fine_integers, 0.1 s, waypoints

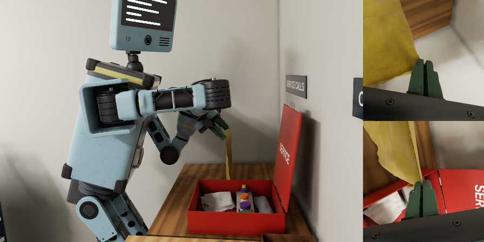R 430 22 1016, 64 -5 -76, 75 -14 64, 2. L 471 232 1019, 68 7 -73, 45 74 49, 3. Base. Camera 285 -1179 1285, -2 99 -16, 100 1 -6
42966,2160,101577,19576,16608,6634,189,47069,23192,101930,8341,22864,4222,264,0,0,0

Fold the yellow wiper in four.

43679,2012,100678,19519,16574,6701,108,47874,23150,100930,8318,22831,4237,451,3,-8,-3
